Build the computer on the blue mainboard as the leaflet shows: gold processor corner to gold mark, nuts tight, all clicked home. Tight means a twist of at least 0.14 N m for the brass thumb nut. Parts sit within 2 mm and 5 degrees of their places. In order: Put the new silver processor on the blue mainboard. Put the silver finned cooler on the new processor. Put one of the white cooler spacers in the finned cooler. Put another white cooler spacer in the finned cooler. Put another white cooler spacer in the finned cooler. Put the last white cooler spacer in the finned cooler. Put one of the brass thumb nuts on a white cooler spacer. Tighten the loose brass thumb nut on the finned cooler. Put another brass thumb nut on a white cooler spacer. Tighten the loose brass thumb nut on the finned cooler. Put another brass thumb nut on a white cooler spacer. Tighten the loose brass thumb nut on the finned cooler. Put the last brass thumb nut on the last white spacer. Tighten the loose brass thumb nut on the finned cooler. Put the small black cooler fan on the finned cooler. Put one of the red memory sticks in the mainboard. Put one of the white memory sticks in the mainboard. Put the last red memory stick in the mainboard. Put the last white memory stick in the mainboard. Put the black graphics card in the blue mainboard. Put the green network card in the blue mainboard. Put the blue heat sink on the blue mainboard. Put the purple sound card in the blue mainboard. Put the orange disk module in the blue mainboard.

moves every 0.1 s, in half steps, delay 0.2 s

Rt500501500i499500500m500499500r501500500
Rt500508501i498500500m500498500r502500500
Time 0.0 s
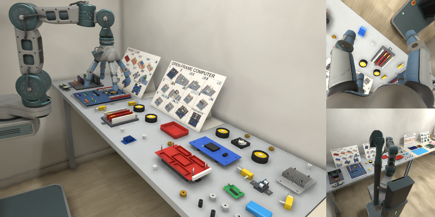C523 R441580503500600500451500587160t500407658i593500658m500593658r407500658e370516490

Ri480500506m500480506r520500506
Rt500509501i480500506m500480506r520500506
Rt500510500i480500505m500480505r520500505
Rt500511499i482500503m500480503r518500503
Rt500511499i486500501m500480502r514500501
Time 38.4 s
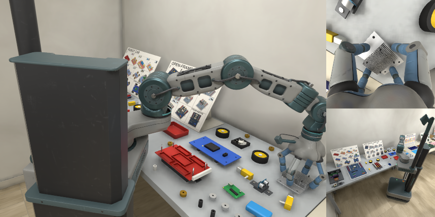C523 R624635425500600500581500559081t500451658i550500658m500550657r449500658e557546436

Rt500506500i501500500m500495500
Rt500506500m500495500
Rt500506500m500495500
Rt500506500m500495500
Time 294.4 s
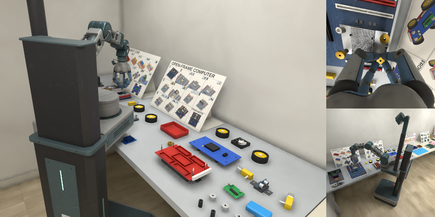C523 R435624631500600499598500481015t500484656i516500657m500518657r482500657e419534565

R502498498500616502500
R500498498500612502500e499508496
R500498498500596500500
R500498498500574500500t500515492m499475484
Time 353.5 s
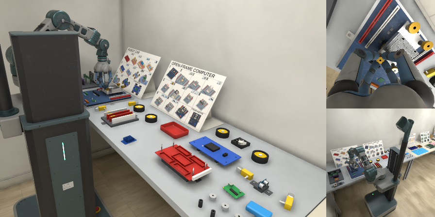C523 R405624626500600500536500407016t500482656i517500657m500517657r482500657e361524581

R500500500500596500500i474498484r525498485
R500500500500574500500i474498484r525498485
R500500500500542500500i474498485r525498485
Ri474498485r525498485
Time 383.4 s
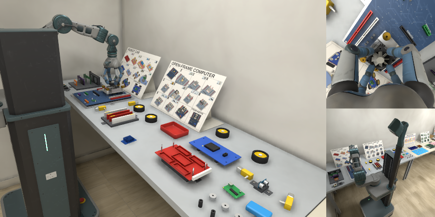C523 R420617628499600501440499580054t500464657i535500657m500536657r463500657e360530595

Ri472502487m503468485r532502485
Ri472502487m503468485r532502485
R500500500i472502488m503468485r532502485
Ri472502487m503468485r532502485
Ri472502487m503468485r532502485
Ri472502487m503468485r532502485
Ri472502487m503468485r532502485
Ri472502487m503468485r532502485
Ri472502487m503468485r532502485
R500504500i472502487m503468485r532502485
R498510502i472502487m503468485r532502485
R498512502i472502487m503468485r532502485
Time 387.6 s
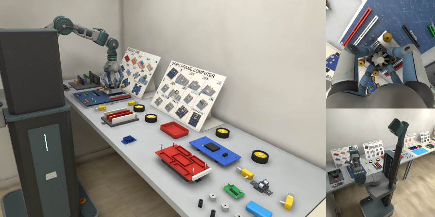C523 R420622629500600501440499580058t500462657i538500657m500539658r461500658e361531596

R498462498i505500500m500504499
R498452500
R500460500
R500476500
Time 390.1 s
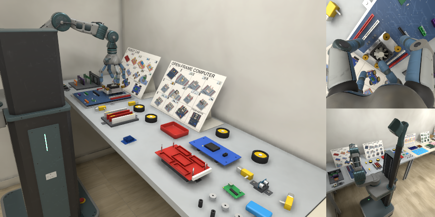C523 R421611625500600501440499580050t500432657i578500658m500501639r419500658e359526593

R527508399i504500500m500492492r496500499
R530510390i504500500m500493492r497500500
R533512386498500498500i504500500m500493492
R533512386i503500499m500493491
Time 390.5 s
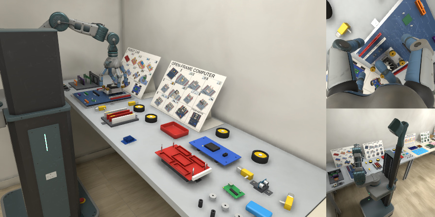C523 R426613606500600501440499580041t500432657i583500658m500492631r414500657e361525583

R531510386i502500500m500494491
R531510386m500494491
R531510386i501500500m500494491
R531510386m500495491
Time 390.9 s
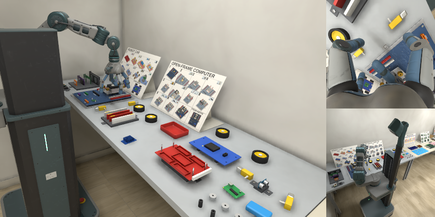C523 R433616581500600501440499580033t500432657i587500658m500484621r413500658e366525574

R531512388m500495491
R530510394m500496490e532520459
R528508405m500497491e530526461
R521508424498500500500m500498493e526518472
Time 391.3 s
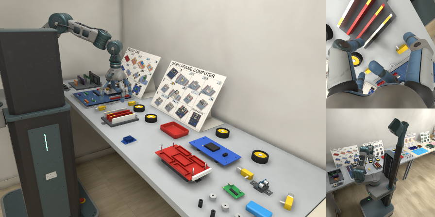C523 R439618557500600501440499580027t500432657i587500658m500478611r413500658e373528565

R516506443m500499494e519510481
R509504466m500500495
R505502481m500500496
hold
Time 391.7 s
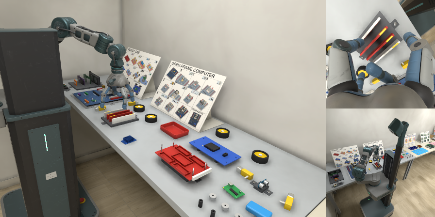C523 R444619542500600500440500580025t500432657i587500658m500476602r413500658e378531559

R502500498m500500498
hold
hold
Rt500519500
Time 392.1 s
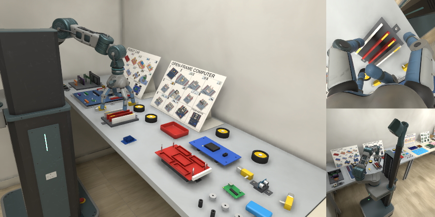C523 R444620540500600500440500580025t500432657i587500658m500476599r413500658e379531559

Rt500511503
Rt500509503
Rt500516499
Rt500521497
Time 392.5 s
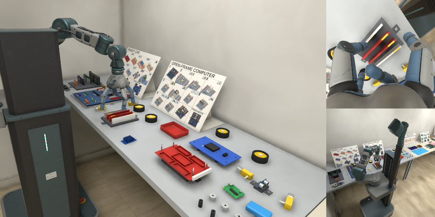C523 R444620540500600500440500580013t500444659i587500658m500476598r413500658e378531559

Rt500521496
Rt500520494
Rt500519493
Rt500517494
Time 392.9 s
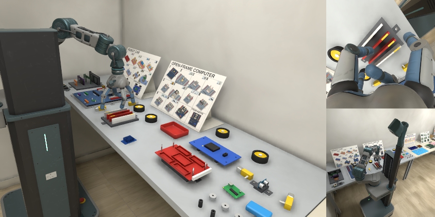C523 R444620540500600500440500580000t500467656i587500658m500476598r413500658e378531559

Rt500514495
Rt500513495
Rt500513495
Rt500512495
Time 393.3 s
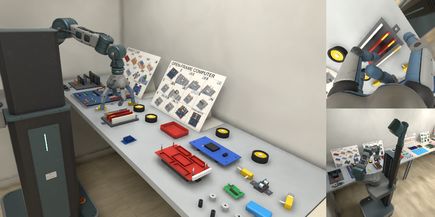C523 R444620540500600500440500580000t500487649i587500658m500476598r413500658e378531559

Rt500512494
Rt500512494
Rt500511493
Rt500511493
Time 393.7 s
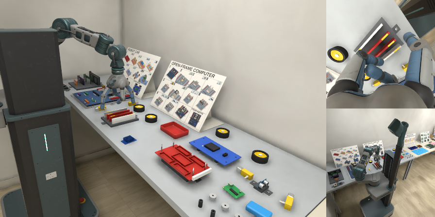C523 R444620540500600500440500580000t500502642i587500658m500476598r413500658e378531559

Rt500517487
R500510500t500516487
R500524500t500516486
R498540500500498498500t500512488
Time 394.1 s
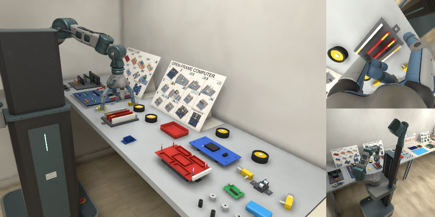C523 R444620540500600500440500580000t500514634i587500658m500478598r413500658e378531559

R498550500
R498542500
R500524500
R500510500t500508491
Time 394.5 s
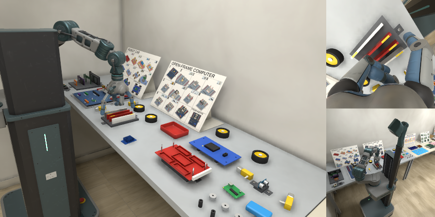C523 R444629540500600500439500579000t500520629i587500658m500481597r413500658e380534559

hold
hold
R500500500t500503501i496500500r504500500
Rt500490515i483500504r516500504
Ri480500504r520500504
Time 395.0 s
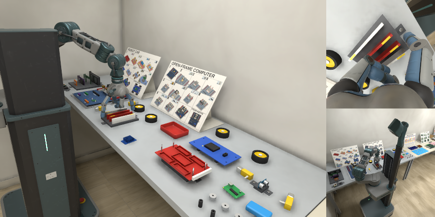C523 R444631540501600500439501579000t500520629i587500658m500481596r413500658e380536558

Rt500493509i480500503r520500503
Ri480500502r520500502
Ri480500501r520500501
hold
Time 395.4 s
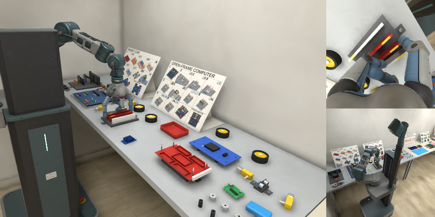C523 R444631540501600500439501579000t500509645i574500661m500478598r426500661e380536558

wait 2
R500488500
R500474500
R498452502
R497438509
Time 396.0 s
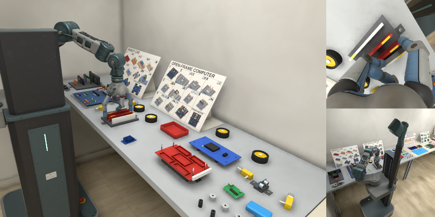C523 R444628540501600500439501579000t500508645i573500661m500478598r427500661e380534559

R492442526
R483458545
R473474573
R464484597
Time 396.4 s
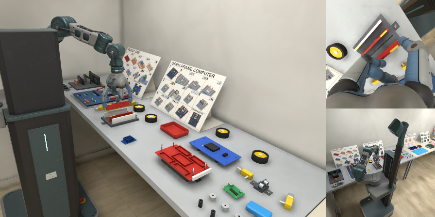C523 R442617545501600500439501579000t500508645i573500661m500478598r427500661e375528562

R458490612e453484539
R457490616e455490539
R457490616
R457490616
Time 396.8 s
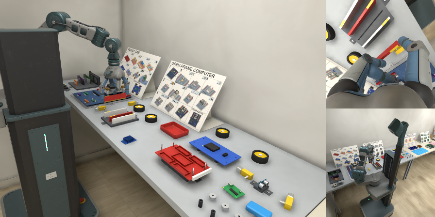C523 R435614565501600499439501579000t500508645i573500661m500478598r427500661e368525568

R457490618
R457490618502500500500
R457490616
R457490616
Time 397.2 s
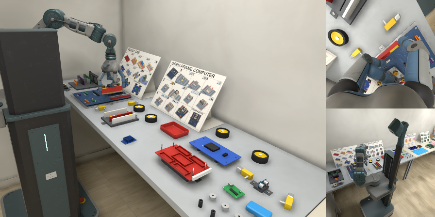C523 R425612593501600500439501579000t500508645i573500661m500478598r427500661e358522579

R457492616
R457496618
R457500618
R457510614e487524548
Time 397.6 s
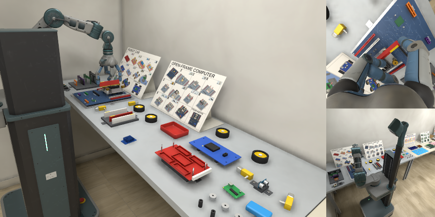C523 R416610619501600500439501579000t500508645i573500661m500478598r427500661e353522589

R459526605
R464538595
R475540573
R483536549
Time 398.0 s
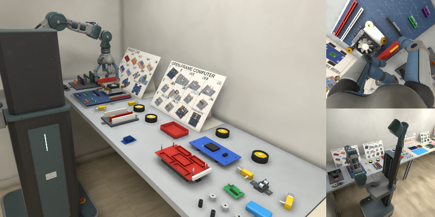C523 R407615642501600499439501579000t500508645i573500661m500478598r427500661e351528601

R490526528
R496516513
R499508504
hold
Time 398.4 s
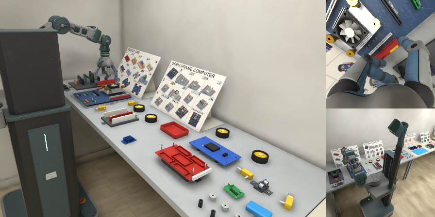C523 R404621649501600500439501579000t500508645i573500661m500478598r427500661e352532605

hold
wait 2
R500506500
R498512500
R498514500
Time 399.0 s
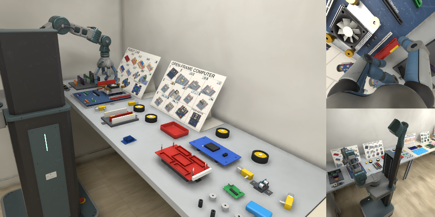C523 R404621649501600500439501579000t500508645i573500661m500478598r427500661e352532605

R500512500
R500508500
R500506500
R500506500
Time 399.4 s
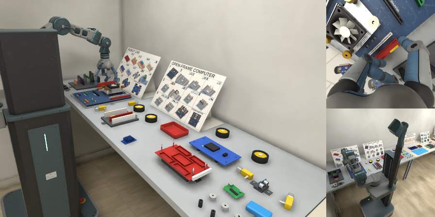C523 R404624649501600500439501579000t500508645i573500661m500478598r427500661e352533605

R500508500
R500510500
R500512500
hold
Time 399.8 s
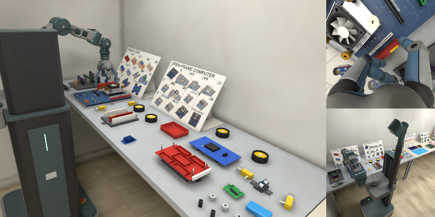C523 R404626649501600500439501579000t500508645i573500661m500478598r427500661e353534606

R500510500
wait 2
R500512500
R500516500
R500520500
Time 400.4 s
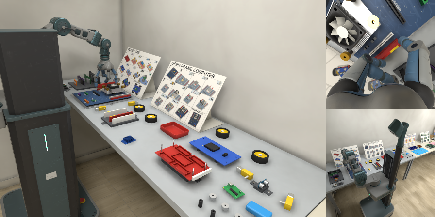C523 R404626650501600500439500579000t500508645i574500660m500478598r427500661e353534606

R500522500
R500516500t500502499
R500516500t500503499
Rt500504499
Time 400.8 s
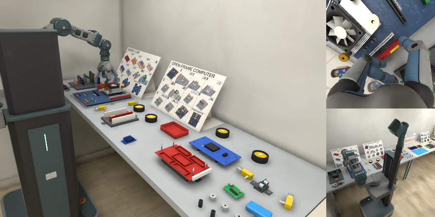C523 R404628650501600500439500579000t500509644i574500660m500478598r427500661e353535606

R498510498t500504499
R498506498t500504499
R500502498
R500500498
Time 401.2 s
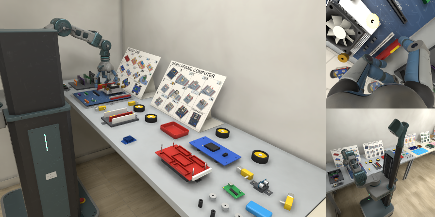C523 R404628650501600500439500579000t500510645i574500660m500479598r427500661e353535606

hold
hold
Rt500511487i505500501r495500501
Rt500512486i503500501r496500501
hold
